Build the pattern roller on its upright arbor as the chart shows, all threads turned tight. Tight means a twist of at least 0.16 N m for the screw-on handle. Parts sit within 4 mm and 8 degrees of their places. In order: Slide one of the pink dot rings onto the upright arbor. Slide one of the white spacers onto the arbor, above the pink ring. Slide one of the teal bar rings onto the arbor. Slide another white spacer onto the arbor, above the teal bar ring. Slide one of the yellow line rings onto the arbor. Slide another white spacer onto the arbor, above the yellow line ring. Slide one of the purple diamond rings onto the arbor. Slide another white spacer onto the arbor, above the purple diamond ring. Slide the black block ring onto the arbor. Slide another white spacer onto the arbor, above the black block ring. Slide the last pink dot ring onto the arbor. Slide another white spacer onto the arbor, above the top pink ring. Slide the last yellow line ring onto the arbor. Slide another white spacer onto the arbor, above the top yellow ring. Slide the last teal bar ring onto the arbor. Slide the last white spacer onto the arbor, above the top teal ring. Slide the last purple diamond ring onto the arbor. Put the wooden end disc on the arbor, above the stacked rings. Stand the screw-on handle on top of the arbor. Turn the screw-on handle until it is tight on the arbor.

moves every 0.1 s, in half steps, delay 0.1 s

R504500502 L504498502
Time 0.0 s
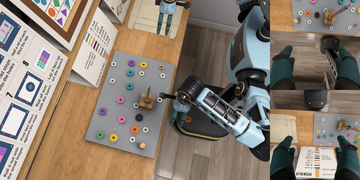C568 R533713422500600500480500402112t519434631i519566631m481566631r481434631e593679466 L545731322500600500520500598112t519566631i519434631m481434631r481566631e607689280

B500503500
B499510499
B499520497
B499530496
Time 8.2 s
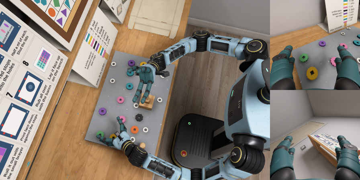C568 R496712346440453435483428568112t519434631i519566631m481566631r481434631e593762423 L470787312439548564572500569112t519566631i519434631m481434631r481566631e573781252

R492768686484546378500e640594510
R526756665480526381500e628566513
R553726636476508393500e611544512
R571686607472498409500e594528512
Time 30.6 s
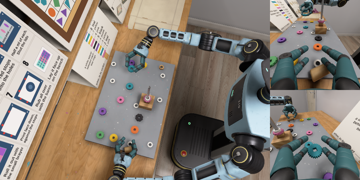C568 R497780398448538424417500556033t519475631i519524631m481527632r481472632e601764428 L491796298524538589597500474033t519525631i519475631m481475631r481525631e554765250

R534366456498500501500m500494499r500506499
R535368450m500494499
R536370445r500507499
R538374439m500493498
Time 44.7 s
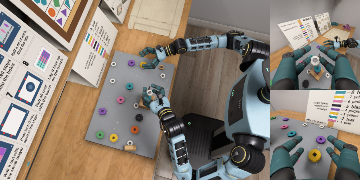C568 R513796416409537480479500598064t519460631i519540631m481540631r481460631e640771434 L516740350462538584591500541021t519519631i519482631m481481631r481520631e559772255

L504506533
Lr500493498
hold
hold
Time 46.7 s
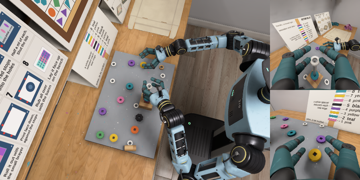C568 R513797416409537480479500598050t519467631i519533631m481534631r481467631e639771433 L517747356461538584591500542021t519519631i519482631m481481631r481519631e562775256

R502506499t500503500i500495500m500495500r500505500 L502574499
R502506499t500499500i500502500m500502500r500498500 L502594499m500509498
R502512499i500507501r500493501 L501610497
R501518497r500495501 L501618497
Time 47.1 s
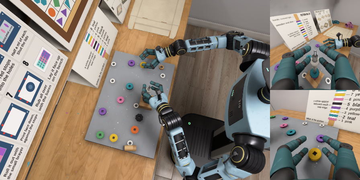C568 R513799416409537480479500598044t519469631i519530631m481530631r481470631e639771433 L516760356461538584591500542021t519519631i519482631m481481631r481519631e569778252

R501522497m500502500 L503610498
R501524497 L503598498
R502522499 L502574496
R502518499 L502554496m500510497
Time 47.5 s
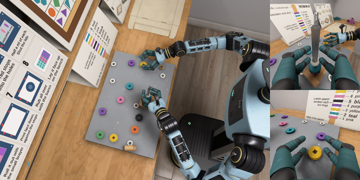C568 R513802416409537480479500598047t519468631i519532631m481532631r481468631e639772433 L517776356461538584591500542021t519519631i519482631m481481632r481519631e576781249

L502532499
R502506499 L502516499r500491497
hold
hold
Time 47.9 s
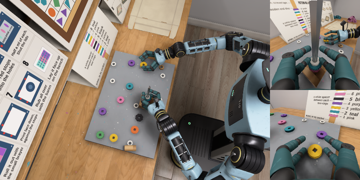C568 R513804416409537480479500598047t519468631i519532631m481532631r481468631e639772433 L517780356461538584591500542021t519519631i519482631m481481632r481519631e578782248

hold
R503500498t500504500i500495500m500495500r500505500 Lt500512500i500488500m500497498r500503498
L500500500t500522500i500478500m500484499r500516499
Rt500504500r500505500 Lm500480499r500520499
Rt500504500i500496500m500495500r500505500 L502496496m500479499r500521500
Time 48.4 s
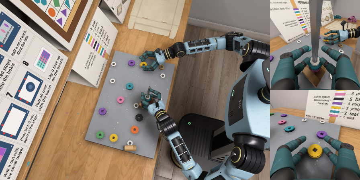C568 R513804415409537480479500598041t519472631i519528631m481530631r481470631e639772433 L517780356461538584591500542048t519533631i519469632m481474631r481526630e578782248

Ri500496499m500495499r500505499 L512488474m500489500r500512500
R502496499t500509498i500486496m500485496r500516496 L519480446t500501500r500505501
R503478498t500514495i500477492m500475492r500525491 L511480411
R504454495t500512496i500480493r500524492 L495484385m500500501r500499501
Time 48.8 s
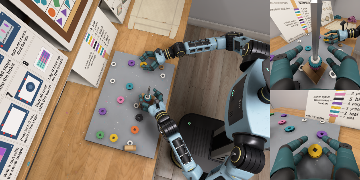C568 R514804416409537480479500598026t519478630i519520629m481528631r481474631e639772433 L518778352461538584591500542064t519540631i519460631m481459630r481541631e580780242

R503420486t500494502i500509503m500497500r500501500 L474490370r500499500
R503394475m500497501r500501501 L456496367500498500500
R502378461 L444502375498490501500e512420408
R504370453m500495500r500503500 L441506386498478504500e519440432
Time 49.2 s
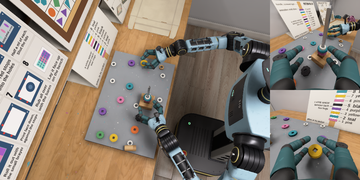C568 R514792413410538480479500598027t519477630i519520630m481528631r481472631e640772432 L514777332461538584591500542064t519540631i519460631m481459631r481540631e582769225

R504368446r500504500 L446510404496468505500e532472461
R507368439m500495499r500505499 L453512421494458506500e545508489
R507368432m500494499 L461512433493452507500
R508372429501498502500r500506499 L463512440491450508500
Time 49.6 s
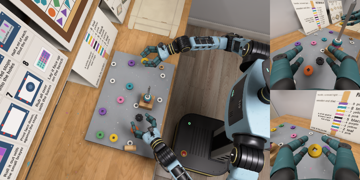C568 R514772405410538480479500598033t519475631i519525631m481527632r481472632e635774431 L505779318447539576583503556064t519540631i519460631m481459631r481540631e588766221

R507376423501494502500e423494498 L464514442491448508500
R507382416500490500500m500493498r500507498e416486500 L465516444491446508500
R507390409500484500500 L466520446493446507500
R507396401500480500500m500492498 L466524446493446507500
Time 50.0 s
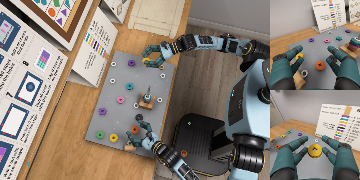C568 R515753393410538478476500597033t519475631i519525631m481527632r481473632e622773430 L499781309428539558565509575064t519540631i519460631m481459631r481540631e596776229

R507410390500478500500r500508498 L465530444493446507500
R508426380500476500500m500492498 L462536441493448507500
R507454371500478500500r500509498 L463544443493458507500
R508480368500480500500m500491498 L466548448494468506500
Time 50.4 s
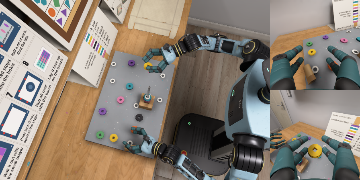C568 R516740375413538468466500594033t519475631i519525631m481527631r481473631e607770426 L493786299414538535542514590064t519540631i519460631m481459631r481540631e603784241

R508502383498486501500 L478538464
R508514403498490501500r500510498
R507514439m500490497
R506508468 L501502497
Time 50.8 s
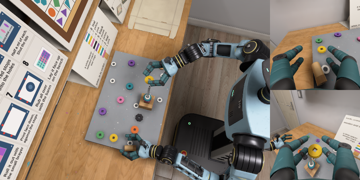C568 R516740358416538462459500591033t519475631i519525631m481527631r481473631e601772418 L489792294411537525533516593064t519540631i519460631m481459631r481540631e605786245

Rm500489497r500511498
hold
Rr500512498
hold
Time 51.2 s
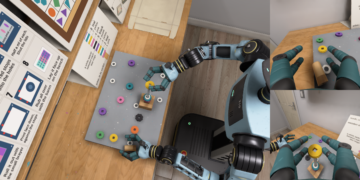C568 R517740355416538461458500591033t519475631i519525631m481527631r481473632e601772417 L489792293410537524532516593064t519540631i519460631m481459631r481540631e605786246

Rm500488497
Rr500513497
L503498501
Rm500487497 L502496503
hold
Rr500514496
Rm500486497 L503498501
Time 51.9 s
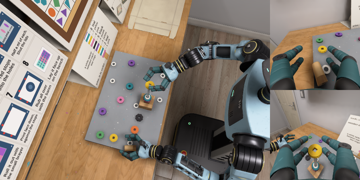C568 R517740355416538461458500591033t519475631i519525631m481527631r481473632e601772417 L489792294410537524532516593064t519540631i519460631m481459631r481540631e605786246

Rr500515496
hold
Rm500485497
R503506501501502502500r500515496 L502504496
R501518502501504502500 L506512491
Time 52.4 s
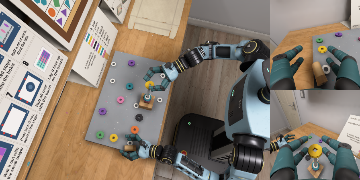C568 R517740355416537461458500591033t519475631i519525631m481527632r481474631e601772417 L489792294410537524532516593064t519540631i519460631m481459631r481540631e605786246

R501532502m500484496 L508522486
R503542501e526514505 L509530485
R503554501500502500500m500483496r500516496e533516508 L509536488
R503568501 L508536490
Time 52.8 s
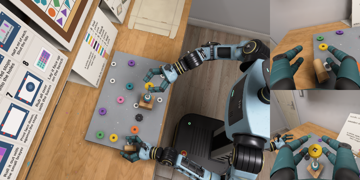C568 R517746355415537463460500592033t519475631i519525631m481527632r481474631e605774418 L490796292410537524532516593064t519540631i519460631m481459631r481540631e608786245

R503590501 L506532494
R503612501m500483495 L505526497
R503624501m500482495r500517495 L503518498
R503624501e568522500 L503510501
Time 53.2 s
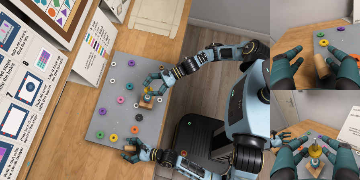C568 R516762355415537463460500592033t519475631i519525631m481527632r481474631e614779418 L491801291410537524532516593064t519540631i519460631m481459631r481540631e609786245

R503606501
R503582501m500482494
R503556501m500481494r500518495
hold
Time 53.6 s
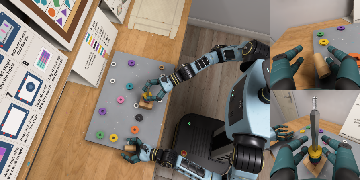C568 R517776355415537463460500592033t519475631i519525631m481526631r481473631e622781418 L491801291410537524532516593064t519540631i519460631m481459631r481539631e609786245

hold
R502504499m500481494
Rr500519494 Lr500501501
hold
Rm500480493
Rt500487500i500513500m500493496r500507497 L508500502r500502500e502498496
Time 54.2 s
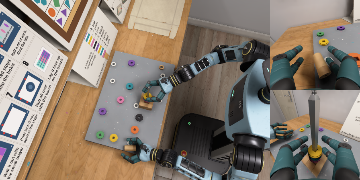C568 R517778355415537463460500592033t519475631i519525631m481526631r481474631e623782418 L491801291410537525532516593064t519540631i519460631m481459631r481539632e609786245

R500498500m500496496r500504497 L519502505
Rt500489500m500498497r500502498 L535502511
Rm500499499r500500499 L550502516
R516492507500502500500m500501500r500498500 L559500520
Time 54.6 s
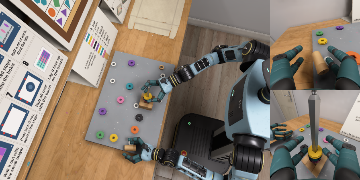C568 R516778355415537463460500592058t519462631i519537631m481528629r481472630e622782418 L495801292410537524532516593064t519540631i519460631m481459631r481539631e613786246

R541484517500504500500m500503501r500497500 L565500521r500503500
R562478539500512500500m500505501r500496500 L562502521r500504499
R574474567500524500500m500508501r500493501e580496523 L556502519
R558480591500536500500m500508501r500493501e579496515 L544498515
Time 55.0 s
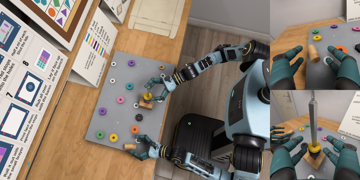C568 R524775360413537467465500594059t519462631i519537631m481532630r481468630e630781420 L504801295410537524532516593064t519540631i519460631m481459631r481539631e622785249

R523492606500546500500m500506501r500494501e559502501 L529490508r500504500
R486506610500550500500 L514482503
R457516606501552502500 L506470501
R443524601503554501500 L503470501r500499500
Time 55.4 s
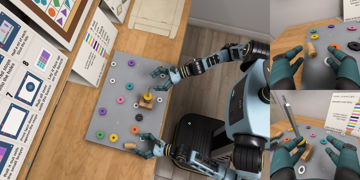C568 R524775377408537489488500599059t519462631i519538631m481538631r481463631e636782419 L507799296410537524532516593064t519540631i519460631m481459631r481543631e625784250

R438528594503554501500 L502478499r500498500e492500491
R435530592500554500500
R433532590500554500500e448522443 Lr500498500
R430534592500554500500
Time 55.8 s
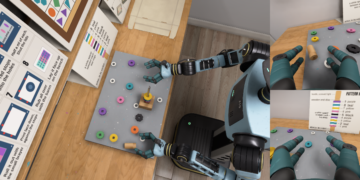C568 R514780392408538514516500599059t519462631i519538631m481538631r481462631e631786410 L507797296410537524532516593064t519540631i519460631m481459631r481541631e624784248

R428540593500554500500
R428546596501552502500
R429554598501550502500e428498455
R436558591501540502500
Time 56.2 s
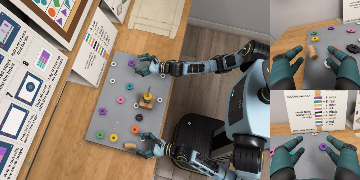C568 R503787408416537539542500591059t519462631i519538631m481538631r481462631e621787402 L507797296410537524532516593064t519540631i519460631m481459631r481540631e624784248

R448560579500528500500
R465550557500516500500
R480532533
hold
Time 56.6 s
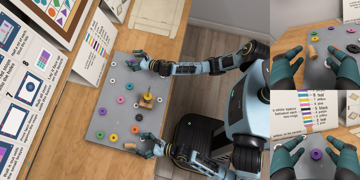C568 R496795418421537549553500585059t519462631i519538631m481538631r481462631e614786401 L507797296410537524532516593064t519540631i519460631m481459631r481540631e624784248

R499504506500502500500
hold
hold
hold
L509480518510506496500t500488500i500512500m500511500r500488500
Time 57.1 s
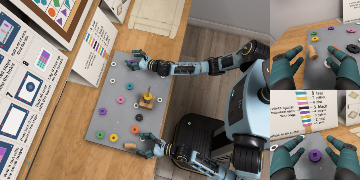C568 R495796419422537550553500585059t519462631i519538631m481538631r481462631e614786400 L507797296410537524532516593064t519540631i519460631m481459631r481540631e624784248

L515468535518512491500
L519482550524516490500t500488500i500512500m500512500r500488500
L519508550524518490500t500497499i500504499m500504499r500496499
L516518537519514493500t500490497i500516496m500516496r500484496
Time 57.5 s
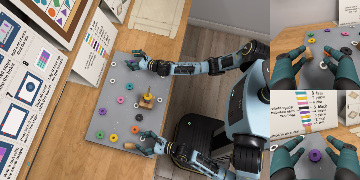C568 R495796419422537550553500584059t519462631i519538631m481538631r481462631e614786400 L509794301413538532538507592041t519528631i519471631m481470632r481529631e622784246

Lt500496499i500505499m500506499r500495499
Lt500489498i500515496m500516496r500485497
L504502502t500502502i500496502m500497502r500504502
hold
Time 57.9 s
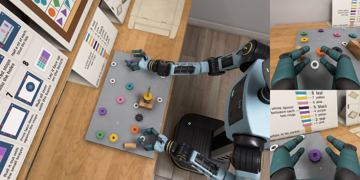C568 R495796419422537550553500584059t519462631i519538631m481538631r481462631e614786400 L510796305416538539542500591022t519520629i519482629m481482629r481518629e622784245

hold
L500504500m500496501
L500510500t500501500
L500518500
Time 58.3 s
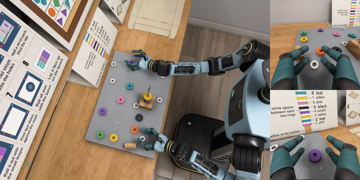C568 R495796419422537550553500584059t519462631i519538631m481538631r481462631e614786400 L510796305416538539542500591033t519524631i519476631m481476631r481525631e622784245

L500526500
L500532500
L500534500
L500528500
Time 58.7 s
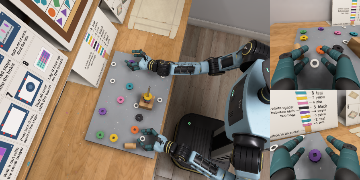C568 R495796419422537550553500584059t519462631i519538631m481538631r481462631e614786400 L510800305416538539542500591033t519525631i519475631m481475631r481525631e622784245

L502524499
hold
L502508499
hold
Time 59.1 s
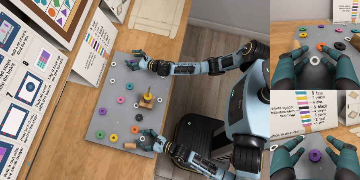C568 R495796419422537550553500584059t519462631i519538631m481538631r481462631e614786400 L510804305416538539542500591033t519525631i519475631m481475631r481525631e623784246

L502504499500500500500
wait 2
Lt500495500i500505500m500505500r500495500
L503504498
Lt500495500i500505500m500506500
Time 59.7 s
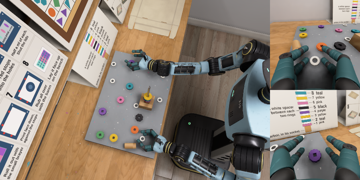C568 R495796419422537550553500584059t519462631i519538631m481538631r481462631e614786400 L510804305416537539542500591030t519523631i519477631m481475632r481525631e623784246

Lt500497500i500503500r500495500
Lt500495498i500507498m500509497r500493498
Lt500491496i500514495m500517494r500486495
Lt500501500i500500501m500505499r500497500
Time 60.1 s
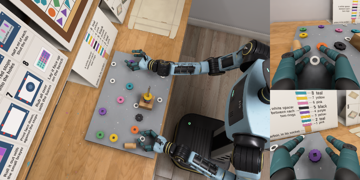C568 R495796419422537550553500584059t519462631i519538631m481538631r481462631e614786400 L510804305416537539542500591018t519517630i519483630m481477632r481520631e623784246

L503500501t500503502i500496502m500504500
L503482501i500493502m500504500
L501458502502504499500m500505500e483494476
L499424503500512500500m500505499e461484449
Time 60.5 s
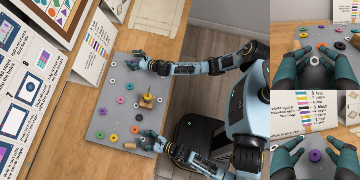C568 R495796419422537550553500584059t519462631i519538631m481538631r481462631e614786400 L510803305416538539542500591020t519518631i519483631m481479632r481520631e623784245

L499396506500520500500m500505499r500498500e438474423
L498378513500530500500e412462406
L499368522500538500500r500497499e390448398
L500368531500544500500m500505499r500496499
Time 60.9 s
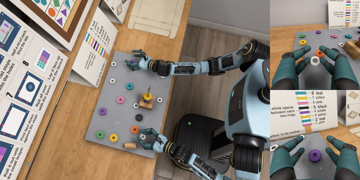C568 R495796419422537550553500584059t519462631i519538631m481538631r481462631e614786400 L510788306421538548552500586021t519518631i519482631m481481632r481521632e611779233

L501370539500548500500r500495499
L502374546500550500500
L502380553500550500500m500505498r500495498
L503384559500550500500r500494498
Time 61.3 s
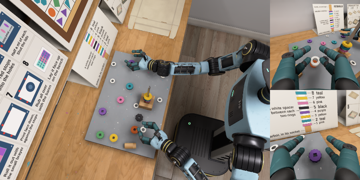C568 R495796419422537550554500584059t519462631i519538631m481538631r481462631e614786400 L510768313435538566571500570021t519518631i519482631m481481632r481520632e592768221

L504390568501550502500
L508394577503550501500r500494498
L511400590503550501500r500494498
L516412603502548499500
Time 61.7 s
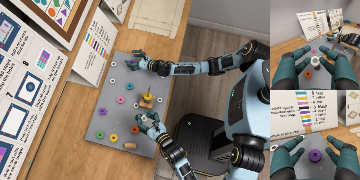C568 R495796419422537550554500584059t519462631i519538631m481538631r481462631e614786400 L510752323454538580587500550021t519518631i519482631m481481631r481520631e574760222

L522426616501544502500r500494498
L525446625501536502500m500506498r500494498
L529466628501526502500
L527486617r500494498
